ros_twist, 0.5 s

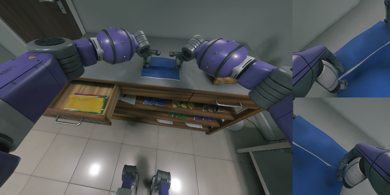R 703 -113 813, 2 0 -100, 100 0 2, 1, tips 18 47 117, 21 61 123, 4 66 123, -13 68 122. L 703 73 815, 2 0 -100, -100 5 -2, 21, tips 16 -32 123, 21 -66 125, 4 -70 125, -13 -66 122. Base. Head 8 56. Camera 177 10 1225, 55 8 -83, 14 -99 0

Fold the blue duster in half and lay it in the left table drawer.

right_twist: {linear: {x: 0.000, y: 0.000, z: 0.000}, angular: {x: 0.00, y: 0.00, z: 0.00}}
right_gripper: {position: 0.000}
right_thumb: {thumb_x: -0.001, thumb_y: -0.002, thumb_z: 0.005}
right_index: {index_x: -0.002, index_y: -0.003, index_z: 0.001}
right_middle: {middle_x: 0.000, middle_y: -0.008, middle_z: 0.000}
right_ring: {ring_x: 0.000, ring_y: -0.010, ring_z: 0.000}
left_twist: {linear: {x: -0.005, y: 0.001, z: 0.000}, angular: {x: 0.00, y: 0.00, z: 0.00}}
left_gripper: {position: 0.000}
left_thumb: {thumb_x: 0.004, thumb_y: -0.034, thumb_z: -0.014}
left_index: {index_x: -0.001, index_y: 0.024, index_z: -0.008}
left_middle: {middle_x: 0.000, middle_y: 0.017, middle_z: -0.004}
left_ring: {ring_x: 0.000, ring_y: 0.010, ring_z: 0.000}
cmd_vel: {linear: {x: 0.000, y: 0.000}, angular: {z: 0.000}}
head: {pan: 0.00, tilt: 0.00}
